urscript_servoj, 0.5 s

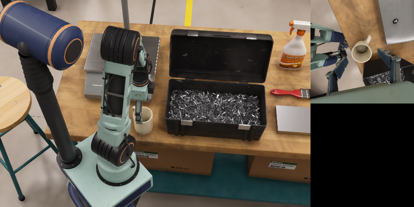R joints -17 12 21 140 -8 29 94, 273 181 930, 0 0 -100, 76 65 0, 108. Torso joints 377. Camera -271 -617 2282, 36 47 -81, 78 -63 -2
servoj([-0.2895, 0.2036, 0.3696, 2.4417, -0.1472, 0.5112, 1.6390])
rq_move(56)
set_torso([0.377])

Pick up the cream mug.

servoj([-0.3901, 0.3701, 0.2634, 2.4660, -0.2922, 0.3275, 1.7578])
